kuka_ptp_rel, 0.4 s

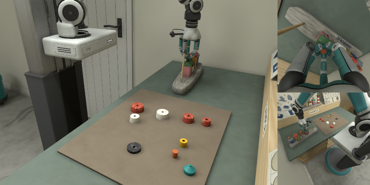R joints -32 36 96 0 48 -39, 539 306 970, 0 0 -100, 32 95 0, 8, tips 0 -13 146, 11 -4 146, 6 9 146, -7 10 146, -12 -4 146. Torso joints 730. Base. Camera 741 -794 1292, -36 82 -44, 91 41 1

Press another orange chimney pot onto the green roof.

PTP_REL {A1 0.04, A2 1.19, A3 -0.05, A4 0.01, A5 -1.10, A6 -0.04}
GRIP(25.9)
